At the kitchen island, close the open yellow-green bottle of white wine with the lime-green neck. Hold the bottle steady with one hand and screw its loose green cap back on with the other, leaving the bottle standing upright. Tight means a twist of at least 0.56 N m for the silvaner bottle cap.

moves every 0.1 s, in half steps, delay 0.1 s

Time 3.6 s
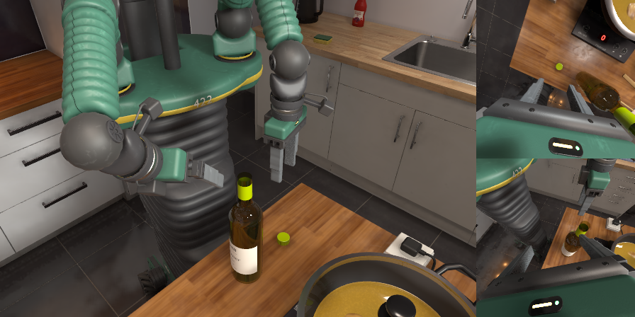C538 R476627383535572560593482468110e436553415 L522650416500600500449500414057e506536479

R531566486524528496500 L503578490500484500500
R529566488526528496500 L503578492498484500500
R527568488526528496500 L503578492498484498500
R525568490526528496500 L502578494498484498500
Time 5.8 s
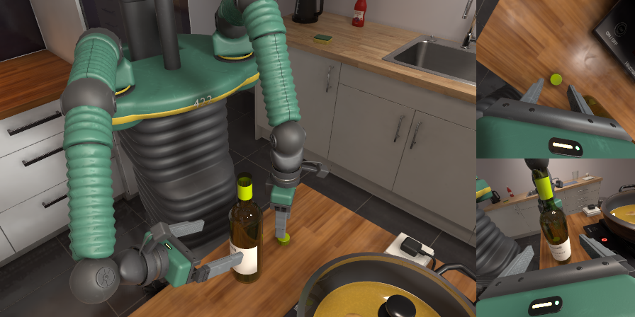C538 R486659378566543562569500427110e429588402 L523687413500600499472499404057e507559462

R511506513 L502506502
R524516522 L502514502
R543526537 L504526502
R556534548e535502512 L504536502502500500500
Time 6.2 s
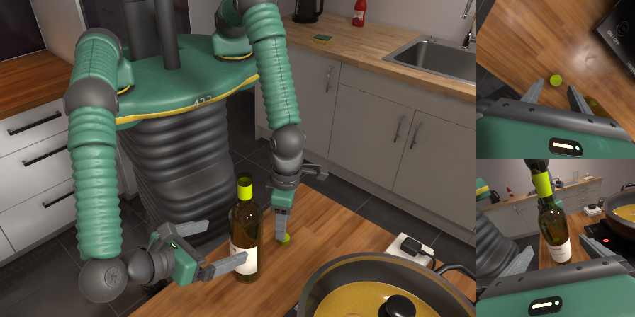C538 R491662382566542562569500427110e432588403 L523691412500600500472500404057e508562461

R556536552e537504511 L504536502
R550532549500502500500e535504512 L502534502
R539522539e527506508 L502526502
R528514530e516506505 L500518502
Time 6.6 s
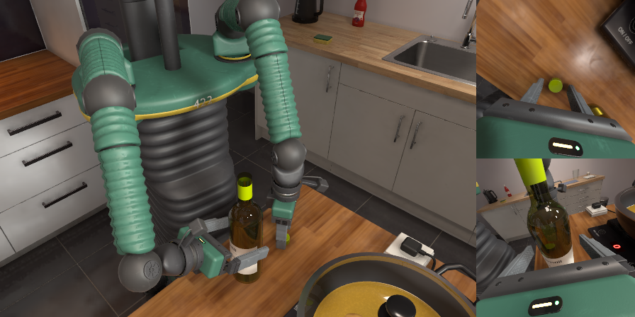C538 R502669391566542562568500427110e439588405 L524698412500600501472501404057e509568458

R513506519 L498508504
hold
L500498502
R500496502498500500460 L500496502500500500460
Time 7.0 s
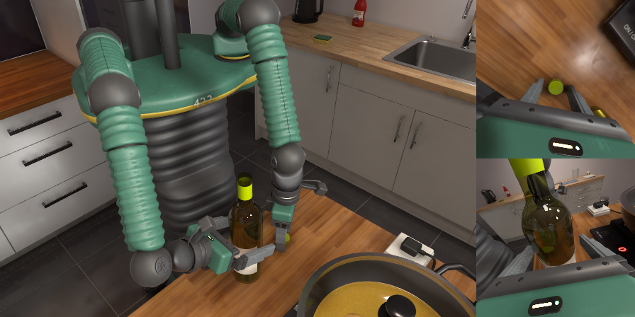C538 R503671393566542562568500427110e440588406 L524700412500600501472501404057e509569458

R500496504500500500460 L500496502500500500460
R500496504500500500460 L502496502498500500460
R500498504500500500460 L502498504498500500464
R500496504500500500460 L500498504
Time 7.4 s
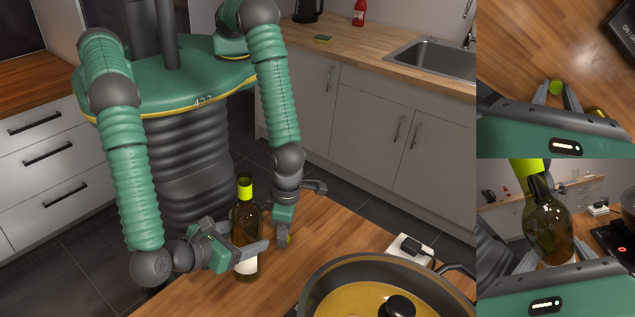C538 R503671393566542562568500427071e440588406 L524700412500600500472500404032e509569458

R500498504500500500490
R500498504500500500490
R500498504500500500490
hold
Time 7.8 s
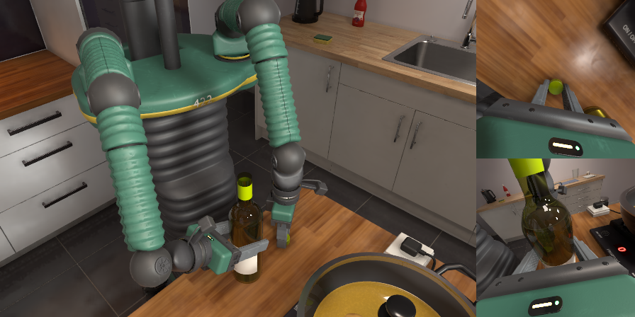C538 R503671393566542562568500427072e440588406 L524700412500600500472500404032e509569458

hold
hold
hold
hold
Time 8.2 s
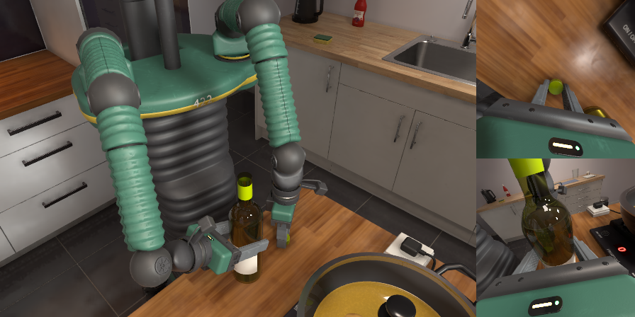C538 R503671393567542562568500427072e440588406 L524700412500600500472500404032e509569458

hold
hold
hold
Le518506503
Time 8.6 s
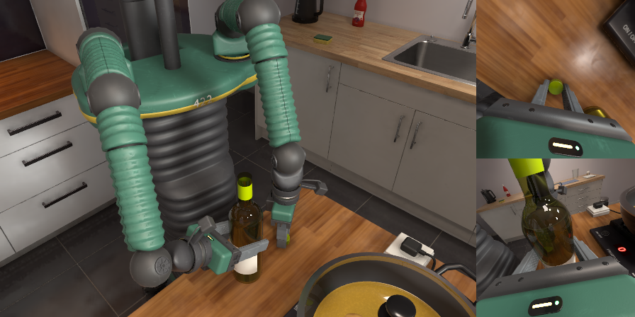C538 R503671393567542562568500427072e440588406 L524700412500600500472500404032e509569458

Le535504508
Le543506509
Le545508509
Le545510511
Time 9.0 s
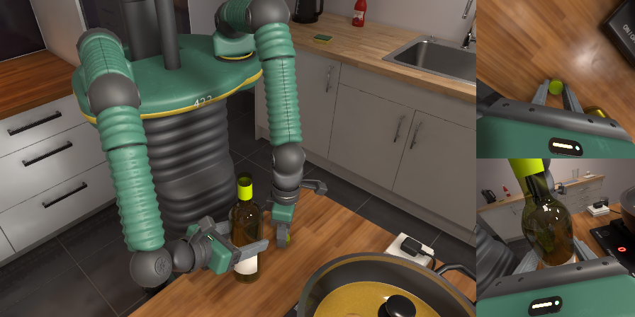C538 R503671393567542562568500427072e440588406 L524700412500600500472500404032e516569460

L500492502e539506511
L500476502500494502500
L500456502500486500500
L498430502500478500500
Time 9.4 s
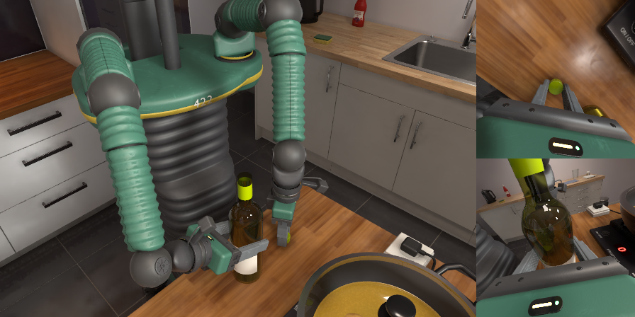C538 R503671393567542562568500427072e440588405 L524695412500600500476500403032e521567462

L498408500500472500500
R500498504498500500500 L496396500500466502500
L496394498502464502500
L494392496502462500500
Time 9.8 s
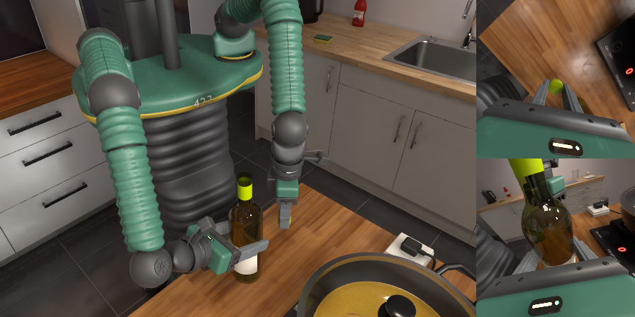C538 R503671393567542562568500427072e440588405 L523675411500600500499500400032e517552468

L494392496500462500500
L492392497500462500500e484454531
L490392495502464500500
L489392491502464500500
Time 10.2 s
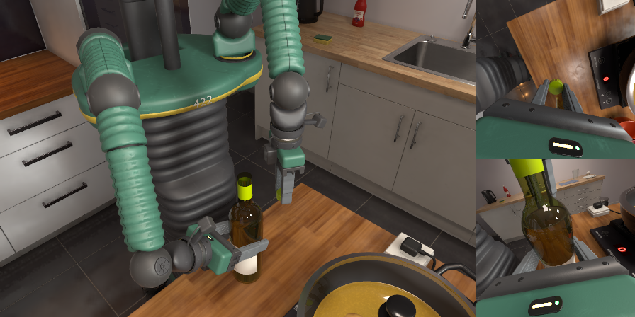C538 R503671393567542562568500427072e440588405 L521653410500600500526500403032e513541475

L487394489500464502500
L485396487500464502500
L483396485500462500500
L474400478500462500500
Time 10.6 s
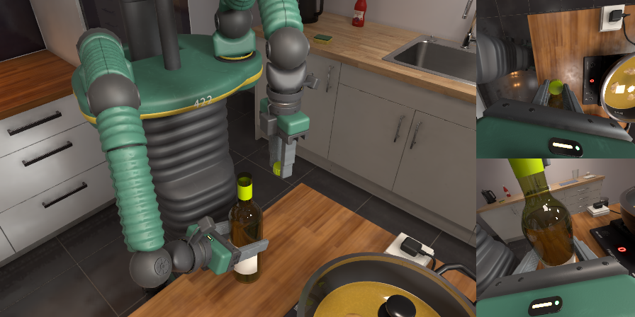C538 R503671393567542562568500427072e440588405 L518631407499600500551500414032e508535480

L463412467500464500500
L448436452500464500500
L438462442500466500500
L438490442500472500500
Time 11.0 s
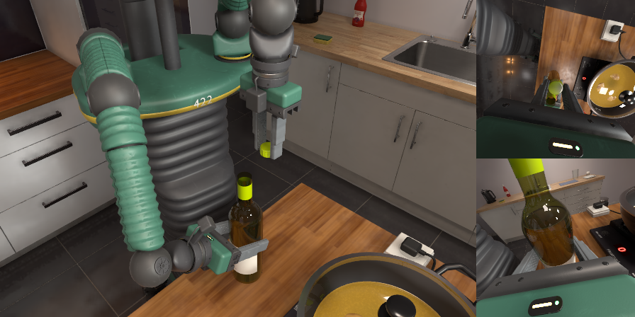C538 R503671393567542562568500426072e440588405 L508617397500600500572500430032e502539475

L446510452500478500500
L463522467
L481522481498494500500e500532476
hold
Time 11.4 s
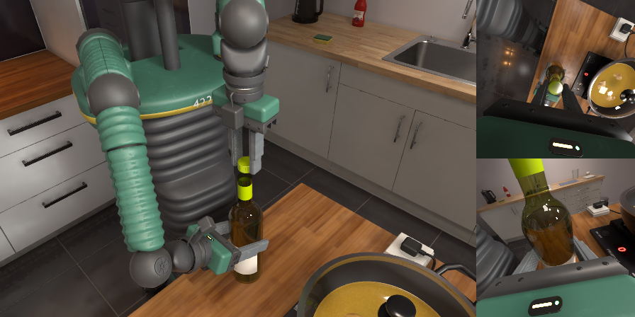C538 R503671393567542562568500427071e440588406 L499621389500600500579500438032e498548468

L500502502
hold
hold
hold
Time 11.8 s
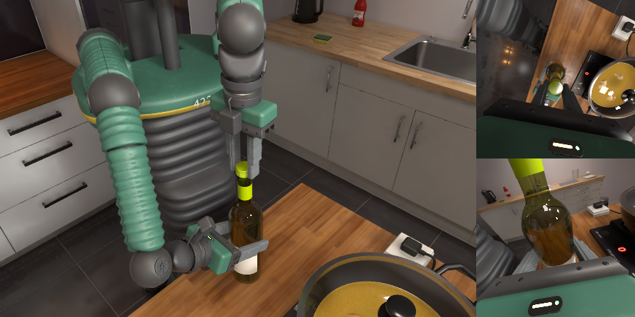C538 R503671393567542562568500427071e440588406 L499621388500600500579500439032e499548468

hold
L500496506
hold
L500498506
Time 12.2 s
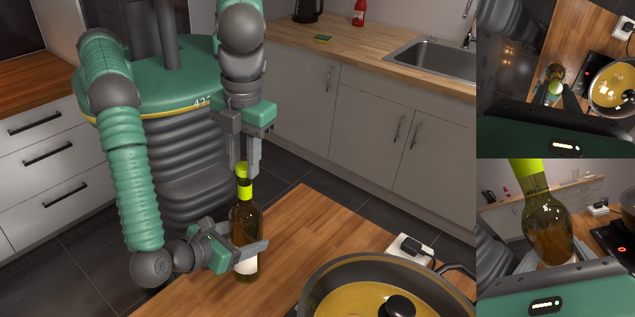C538 R503671393567542562568500427071e440588406 L499621389500600500579500439032e499547468

hold
hold
hold
L502500506
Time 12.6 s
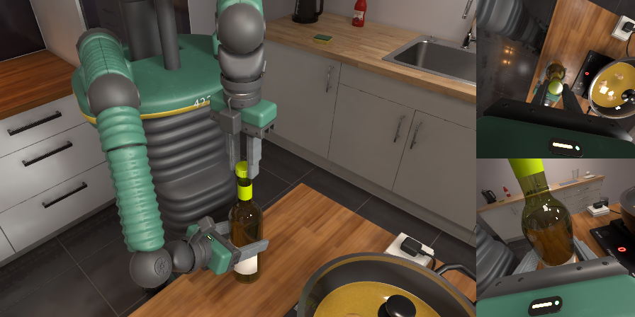C538 R503671393567542562568500427071e440588406 L499621389500600500579500439032e499547468

L502504506
L503508508
L503510508
L500508506
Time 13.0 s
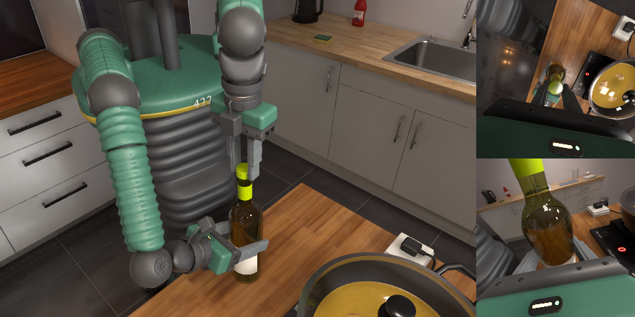C538 R503671393567542562568500427071e440588406 L499623389500600500579500439032e499547468

L500508504
L500508504
L500508504
R500496504500500500500 L500496504
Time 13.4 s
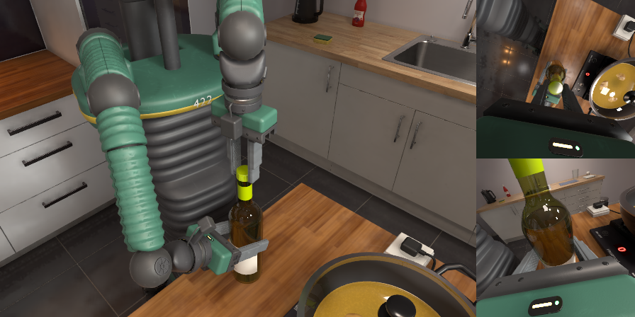C538 R503671393567542562568500427071e440588405 L499624389499600499579500439032e499547468

hold
hold
L500498506
hold
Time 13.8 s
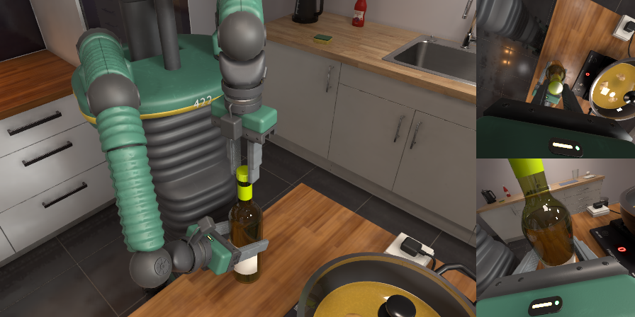C538 R503671393567542562568500427071e440588406 L499624389500600500579500439032e499547468

hold
hold
hold
hold
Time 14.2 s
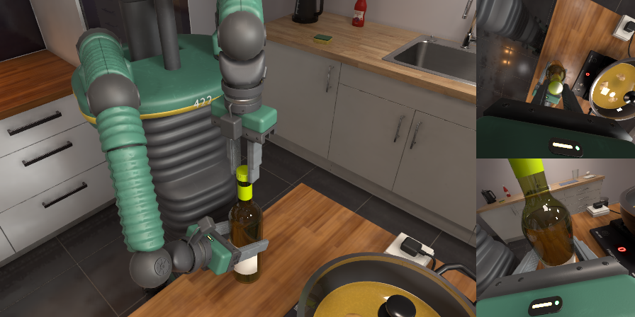C538 R503671393567542562568500426071e440588406 L499624389500600500579500439032e499547468

L502498504
L500502504
L500508504
L500496504
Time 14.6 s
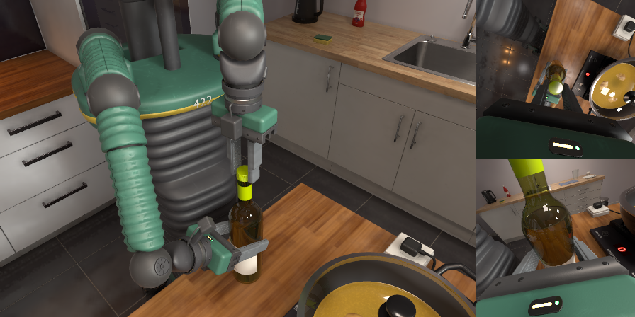C538 R503671393567542562568500427071e440588405 L499624389500600499579500439032e499547468

hold
L500498504
hold
hold
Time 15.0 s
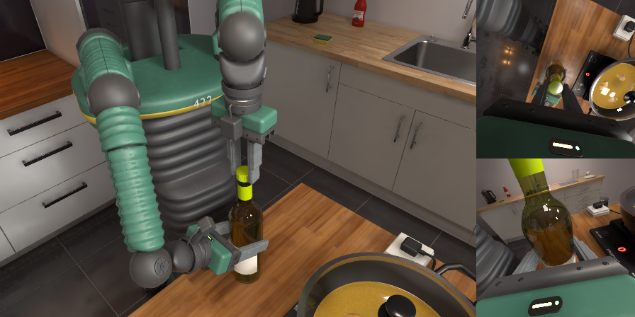C538 R503671393567542562568500427071e440588406 L499624389500600500579500439032e499547468

hold
hold
hold
L500494506
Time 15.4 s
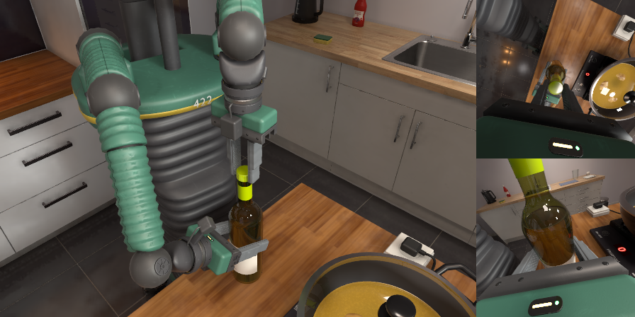C538 R503671393567542562568500427071e440588406 L499624389500600500579500439032e499547468

L500496504
L500500504
L500506504
L500508506
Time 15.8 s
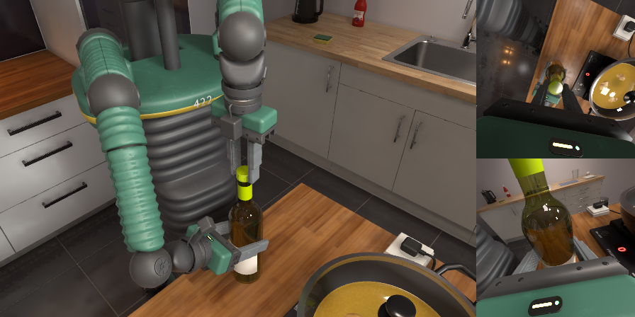C538 R503671393567542562568500427071e440588406 L499625389500600500579500439032e499547468

hold
hold
hold
L502500504
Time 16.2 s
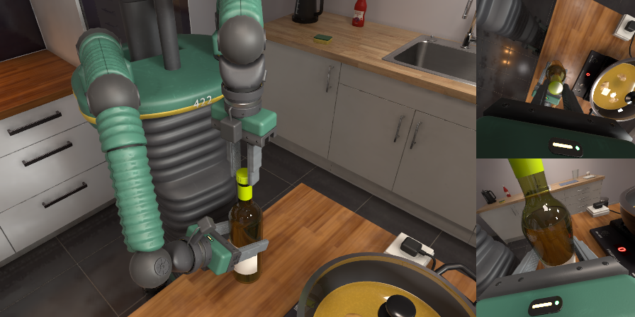C538 R503671393567542562568500427071e440588406 L499626389500600500579500439032e499547468

L502506504
L502508504500508500500
L500506506500524500500
L502506506498544500500
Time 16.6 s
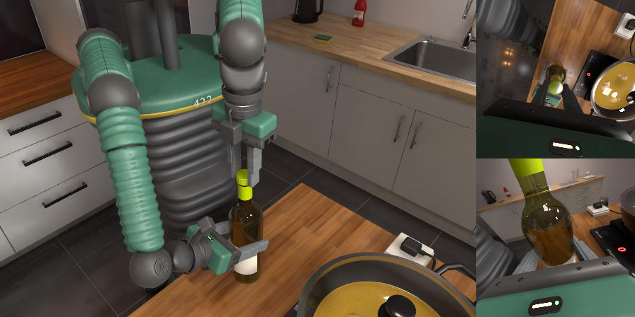C538 R503671393567542562568500426071e440588405 L499627389500600500574500433032e499548467

L502504506500564500500
L502504504500584500500
L502502504500600500500
L502502504500610500500
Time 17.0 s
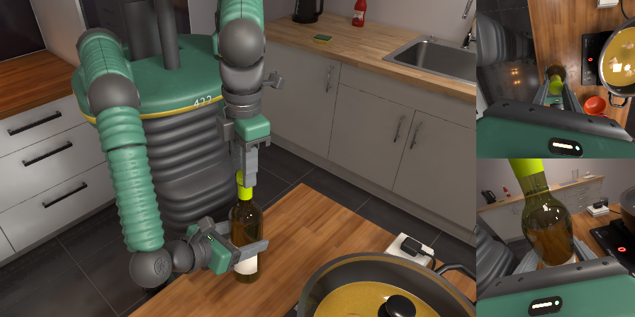C538 R503671393567542562568500426071e440588405 L499627389500600501527501404032e501549467

L502502506498614500500
L502502506500614500500
L504502506500614500500
L504502504500614502500
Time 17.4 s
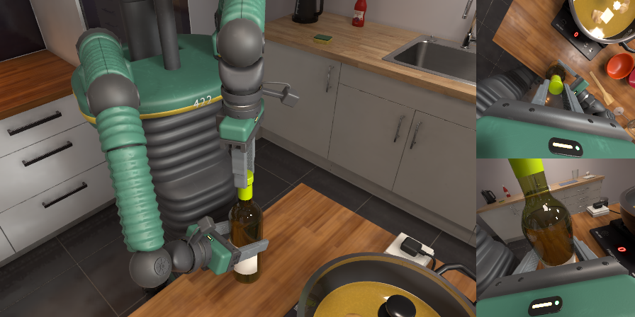C538 R503671393567542562568500426071e440588405 L499627389500600500448500414032e504549467

L504502504500614500500
L502502504500616500500
L502500504500616500500
L502500504500614500500
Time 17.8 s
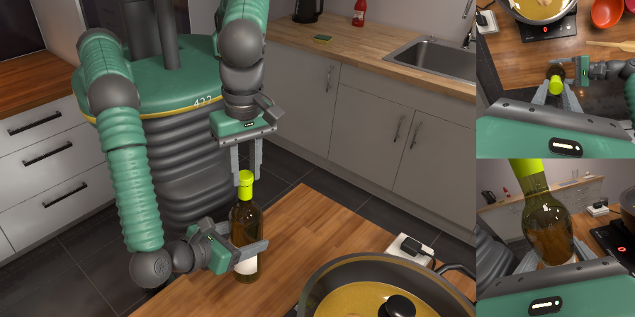C538 R503671392567542562568501426071e440588405 L499627389500600500402500480032e507550467

L502502504500614500500
L502502504500614500500
L502502502500614500500
L502502502500614500500
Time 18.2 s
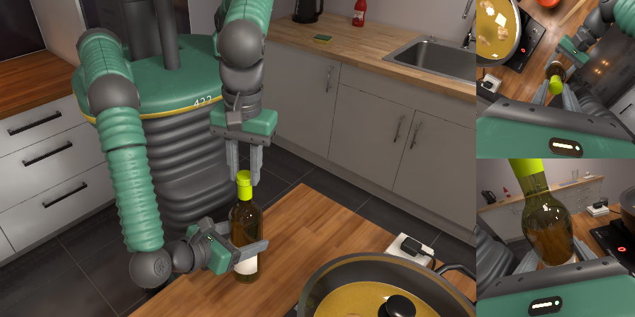C538 R503671392567541562568500426071e440589405 L500627389500600500418500557032e510551467

L502502502500610500500
L502502504500604500500
L500500504500598500500
L500500504500588500500
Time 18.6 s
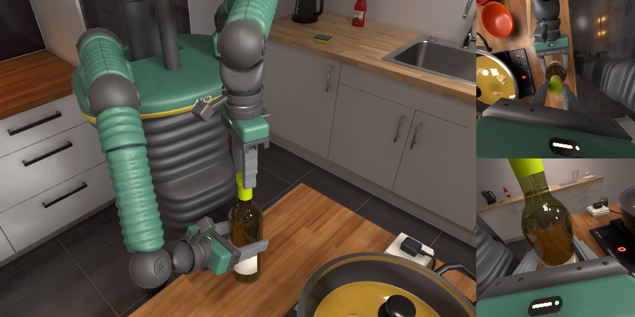C538 R503671393567542562568500426071e440588405 L500627389500600500479500598032e512552467

L500502502500578500500
L500502504500566500500
L500502504500556500500
L500500504500548500500
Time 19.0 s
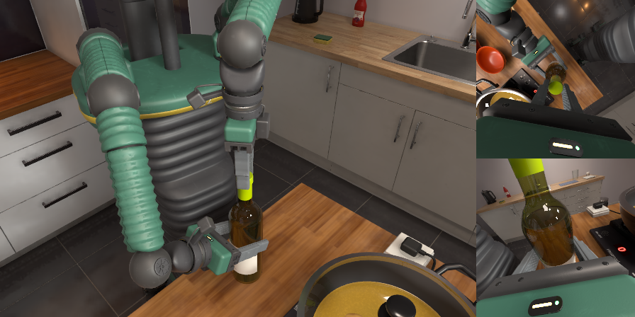C538 R503671392567542562568500426071e439588405 L500627389500600500527500596032e513553467

L500502504500542500500
L500502504500538500500
L500502504500536500500
L500502504500530500500
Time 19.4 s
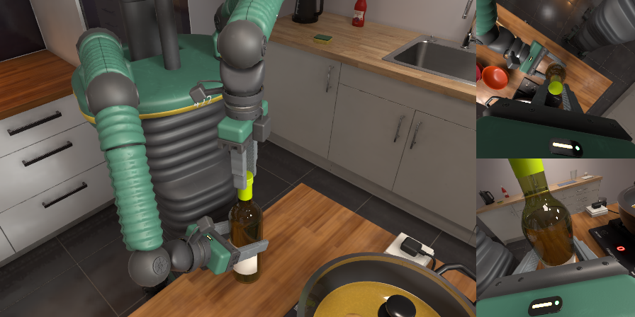C538 R503671392568542560566500425071e439587405 L500627389500600500550500587032e514554466

L500502504500524500500
R500498504500500500500 L500498504500496500500
hold
hold
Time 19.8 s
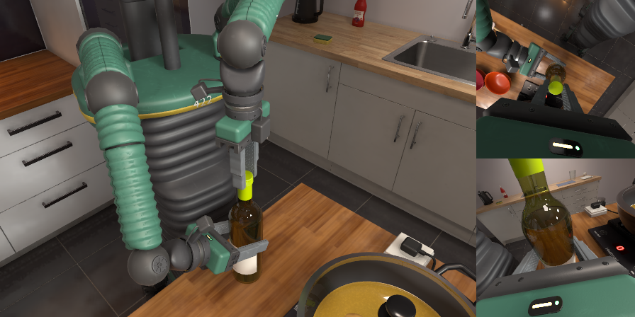C538 R503671392568542561567500425071e439587405 L499627389500600500552500585032e514554466

L502498504
hold
R502498502500502500538 L502498504500498500534
hold
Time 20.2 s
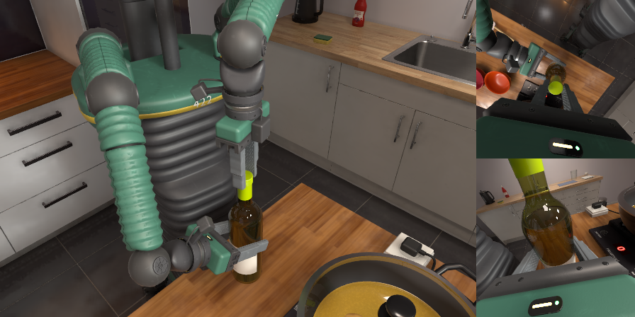C538 R503671392568542561567500425072e439588405 L500627389500600500552500585039e514554466

hold
hold
hold
hold
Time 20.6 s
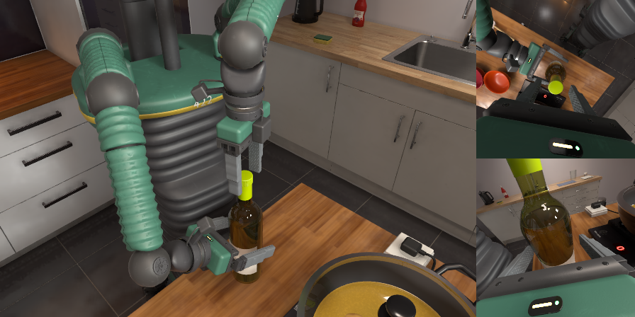C538 R503671392568542560566500425109e439588405 L500628389500600500552500586066e514554466

R498494502 L500494504500500500516
R487488493 L500484504
R474480480 L500470504500500500531
R457470465 L500450504
R445462456 L500438504500500500514
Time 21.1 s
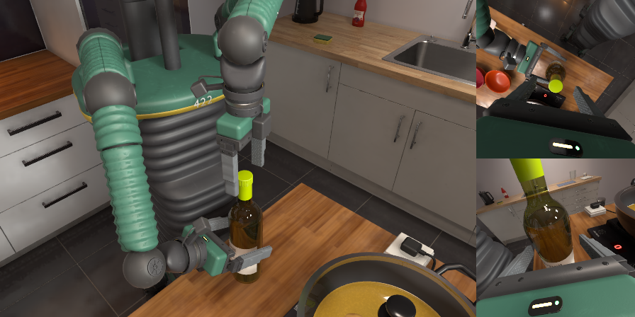C538 R500668389568542560566500425109e436587404 L500623389500600500552500586098e513553467

R440460450 L498436506
R445462454 L498440506
R455470465 L500448506
R468478476 L502462506
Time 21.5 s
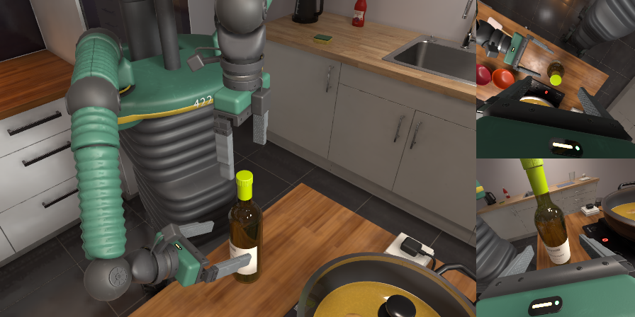C538 R488661378568542560566500425109e429589402 L499611389500600500552500586110e509552466

R485486489 L502480506
L502492506
hold
L502498506
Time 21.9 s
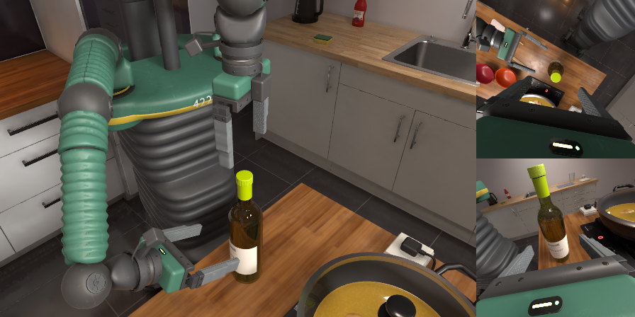C538 R485659375568542560566500425109e428590402 L499607389500600500552500586110e508552466

hold
hold
hold
hold
